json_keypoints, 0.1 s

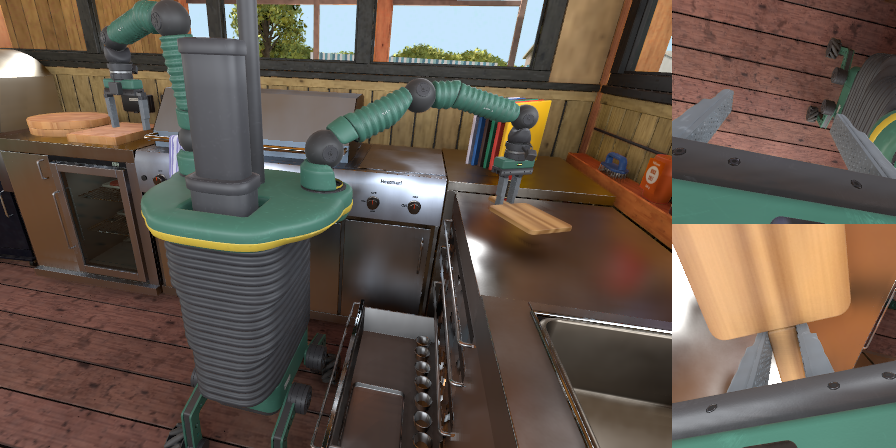R 263 -738 758, 0 0 -100, -48 87 0, 30. L 137 498 930, 0 0 -100, 0 -100 0, 110. Base. Camera -933 -470 1154, 89 21 -41, 24 -97 3
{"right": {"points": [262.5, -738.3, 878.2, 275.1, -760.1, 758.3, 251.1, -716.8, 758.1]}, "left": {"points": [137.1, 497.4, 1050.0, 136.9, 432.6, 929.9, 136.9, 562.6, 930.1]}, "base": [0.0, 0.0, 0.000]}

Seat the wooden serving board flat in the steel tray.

{"right": {"points": [260.5, -731.5, 883.2, 264.5, -741.0, 763.2, 254.7, -723.1, 763.2]}, "left": {"points": [137.0, 497.8, 1049.9, 136.8, 432.8, 929.9, 136.8, 562.8, 929.9]}, "base": [0.0, 0.1, 0.000]}
